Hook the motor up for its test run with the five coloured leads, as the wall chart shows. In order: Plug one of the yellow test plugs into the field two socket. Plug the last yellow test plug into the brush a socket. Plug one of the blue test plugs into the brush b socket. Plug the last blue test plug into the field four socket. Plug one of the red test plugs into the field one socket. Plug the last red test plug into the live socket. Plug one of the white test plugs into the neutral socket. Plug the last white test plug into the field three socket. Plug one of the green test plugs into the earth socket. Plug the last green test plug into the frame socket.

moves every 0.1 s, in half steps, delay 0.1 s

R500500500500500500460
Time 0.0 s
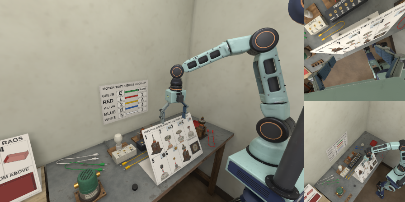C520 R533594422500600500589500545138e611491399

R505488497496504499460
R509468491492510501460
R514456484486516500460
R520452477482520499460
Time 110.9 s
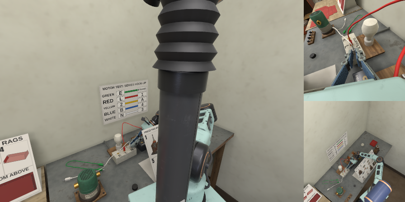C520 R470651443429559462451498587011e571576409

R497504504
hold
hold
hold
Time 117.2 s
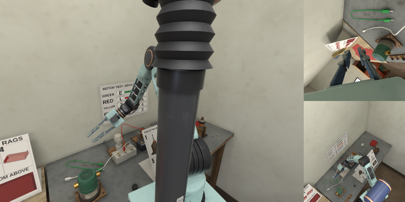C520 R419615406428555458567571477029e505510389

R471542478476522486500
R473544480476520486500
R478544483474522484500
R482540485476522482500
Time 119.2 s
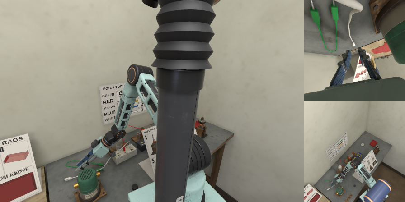C520 R404651394427564474534500406029e488526396

R486508496497500510500
R473520490493500519500
R463530489493498521500e487566532
R458532486493498517500
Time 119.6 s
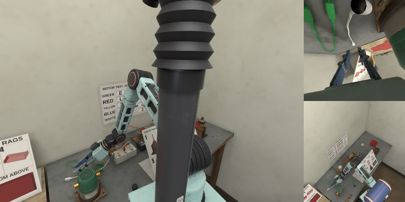C520 R400654393422556472534500406029e487532400

R462538486497500510500
R469538489
R477530491
R485520494
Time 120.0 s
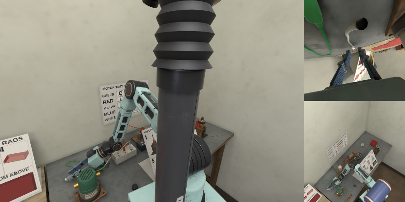C520 R392663390419550470535500406029e482546404

R494510497
R498504498
hold
hold
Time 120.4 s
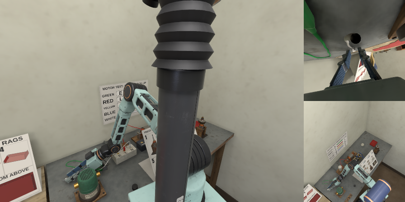C520 R391664389419550470535500406029e481548404

R502500500500500500471
hold
R500500502
hold
hold
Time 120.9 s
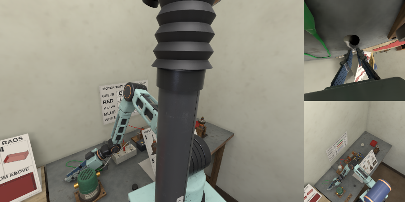C520 R391664390419550470535500406012e481548404

hold
hold
hold
R500474500
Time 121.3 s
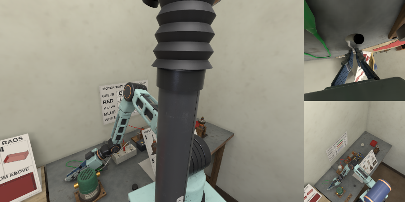C520 R391664390419550470535500406011e481548404

R502446500
R516424504499504496500
R531416511496508489500
R548418519494510483500
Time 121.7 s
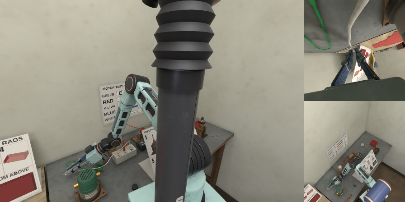C520 R393651390419552472532498405011e484538401

R559428527495510481500
R572430531495512479500
R581434528493512479500
R583438530495512479500
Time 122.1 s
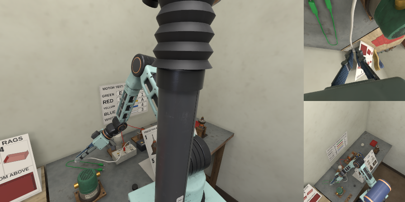C520 R410633397426564478521490403011e496512388

R580444534495512479500
R579450540495510481500
R580454546497508481500
R584458551497508481500
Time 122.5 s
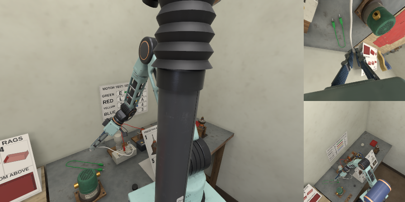C520 R427622405434573482511485402011e504499375

R585462555499508480500
R587466555499508480500
R587474553497508477500
R587480557498510475500
